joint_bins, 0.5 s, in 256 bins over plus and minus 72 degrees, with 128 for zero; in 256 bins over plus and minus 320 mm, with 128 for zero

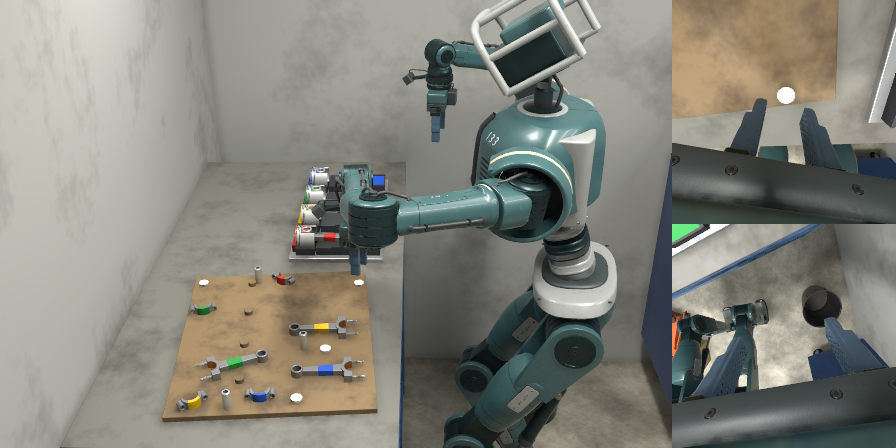R joints 106 92 -87 130 102 -105 40, 292 -370 183, 0 -1 -100, 0 -100 1, 80. L joints 99 41 -106 117 92 -78 69, 391 139 69, 0 0 -100, -10 -100 0, 36. Torso joints 389. Base. Camera 16 1644 1025, 24 -84 -48, -97 -25 -4

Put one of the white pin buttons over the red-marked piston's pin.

128 128 128 128 128 128 128 186 120 126 124 126 120 133 130 83 128 128 128 128
